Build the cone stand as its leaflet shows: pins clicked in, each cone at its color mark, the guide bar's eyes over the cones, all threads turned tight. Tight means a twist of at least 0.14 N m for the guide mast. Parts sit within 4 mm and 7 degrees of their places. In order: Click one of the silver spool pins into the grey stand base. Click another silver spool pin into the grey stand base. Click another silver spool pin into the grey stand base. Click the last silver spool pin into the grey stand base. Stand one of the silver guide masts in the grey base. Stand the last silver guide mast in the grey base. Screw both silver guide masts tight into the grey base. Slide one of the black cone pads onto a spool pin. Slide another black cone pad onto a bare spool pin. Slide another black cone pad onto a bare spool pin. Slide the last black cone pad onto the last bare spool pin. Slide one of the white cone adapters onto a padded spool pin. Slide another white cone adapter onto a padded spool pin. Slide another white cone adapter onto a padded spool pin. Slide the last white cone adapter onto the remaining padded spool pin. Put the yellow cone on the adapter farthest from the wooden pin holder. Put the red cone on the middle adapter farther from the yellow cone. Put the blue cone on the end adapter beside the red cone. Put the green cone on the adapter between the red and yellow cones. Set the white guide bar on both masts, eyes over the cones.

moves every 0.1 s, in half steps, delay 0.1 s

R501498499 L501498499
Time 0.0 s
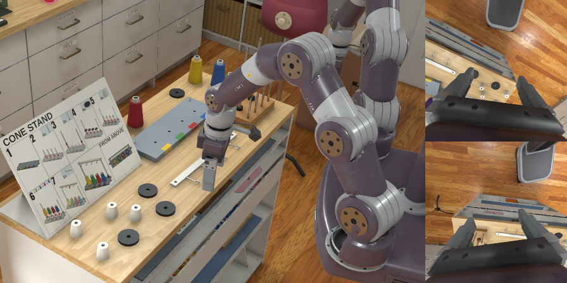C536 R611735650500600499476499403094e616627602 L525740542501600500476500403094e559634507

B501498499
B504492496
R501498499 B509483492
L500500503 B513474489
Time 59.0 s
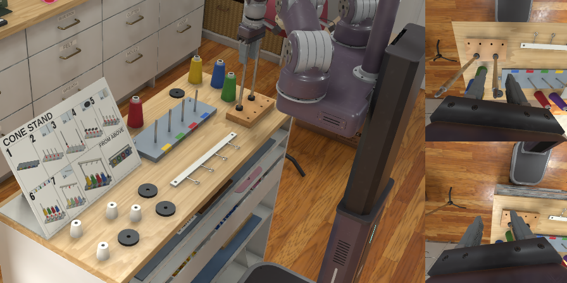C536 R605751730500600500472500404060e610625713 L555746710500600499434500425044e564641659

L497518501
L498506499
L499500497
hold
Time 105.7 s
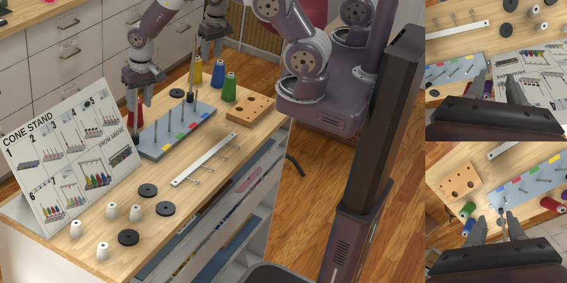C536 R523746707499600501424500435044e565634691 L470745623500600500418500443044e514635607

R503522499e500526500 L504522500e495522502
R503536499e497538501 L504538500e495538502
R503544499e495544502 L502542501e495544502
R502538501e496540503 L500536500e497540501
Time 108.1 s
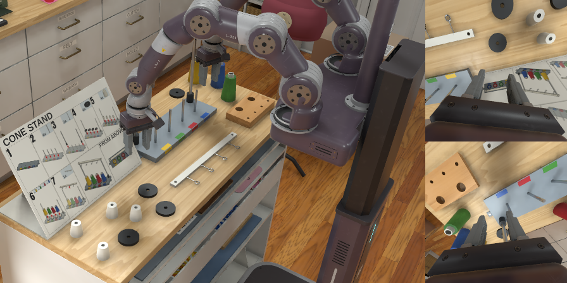C536 R523770707499600500424500435044e565658691 L471773606500600500417500444061e512659599

L507528394500502500513
L507528394
L506526396497500501506
L507526394
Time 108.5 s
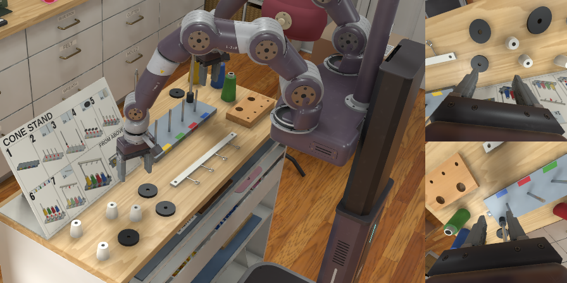C536 R523770707499600501424500435044e565658691 L472779584500600501417501444081e509662585

L506526396
L504526395
L505526398498502499500
L506522410
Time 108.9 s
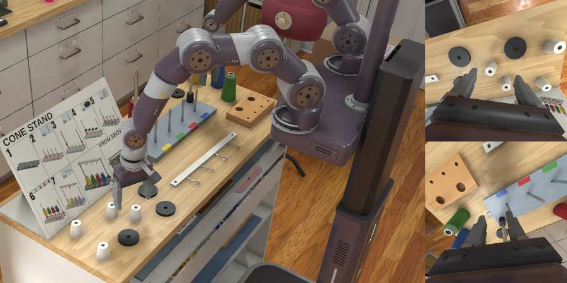C536 R523770707499600501424500435044e565658691 L472785562500600501417501444080e508668571

L505516425
L504510446
L503506466
L503502484
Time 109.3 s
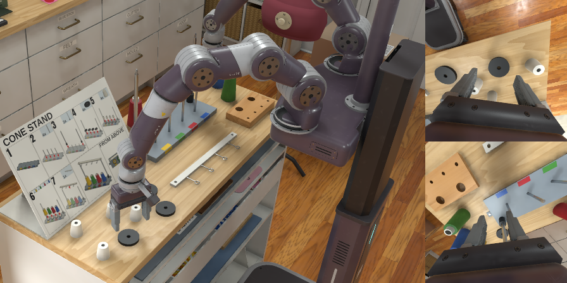C536 R523769707499600501424500435044e565658691 L473789548500600501417501445080e509673560

hold
hold
L502498501
hold
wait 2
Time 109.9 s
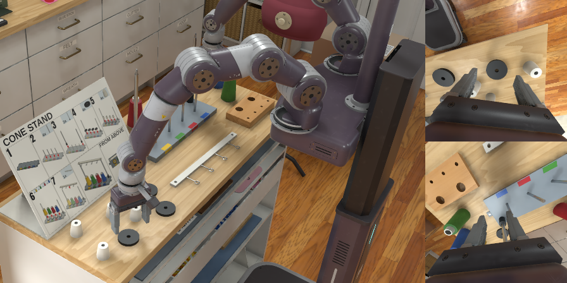C536 R523770707499600501424500435044e565658691 L473790546500600500417501445080e509674559

L499514502
L496530505499500502500
L496544505
L498550504
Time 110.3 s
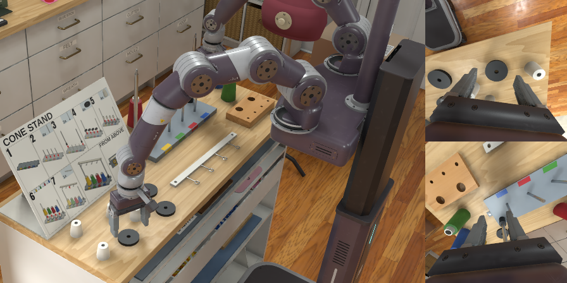C536 R523770707499600501424500435044e565658691 L472794547500600500417500445080e508677559

L502540501
L504524502
hold
L504500502
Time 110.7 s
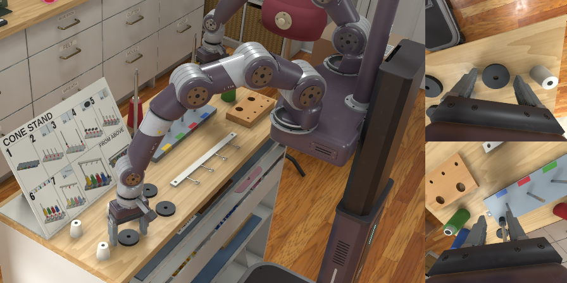C536 R522770707499600501424500435044e565658691 L471802547500600500417500445080e507685559

hold
L503498499500500500470
hold
hold
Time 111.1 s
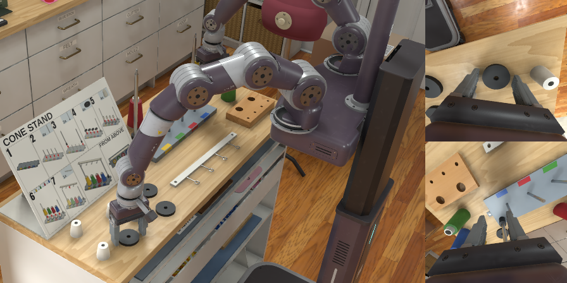C536 R523770707499600501424500435044e565658691 L471802547500600500417500445059e507685559

hold
hold
L502498501499500502491
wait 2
L502484501
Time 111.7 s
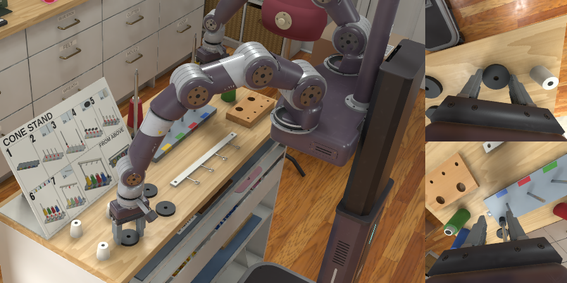C536 R523770707499600501424500435044e565658691 L471802547499600500417499445058e507685559

L503466504
L506448516500502500500
L510436534501506498500
L518436560501514498500
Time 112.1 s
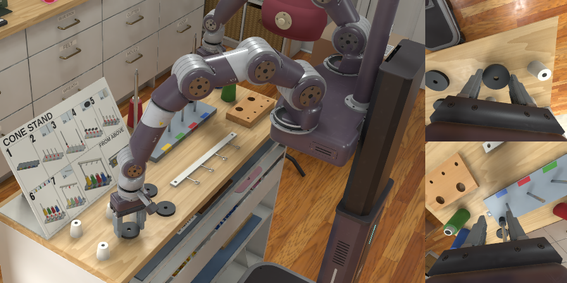C536 R523770707499600501424500435044e565658691 L472794549499600500416499446058e508679560

L522444582500520500500
L524454596500526500500
L526464602501530498500
L528470603503532499500
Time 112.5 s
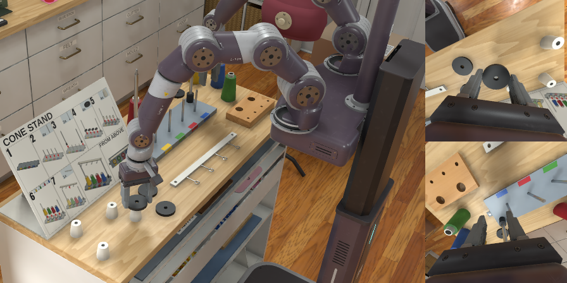C536 R523770707499600501424500435044e565658691 L476783566499600499409499459058e510666571

L529474605503532499500
L529476605501532498500
L528474607501532498500
L528474607503532499500
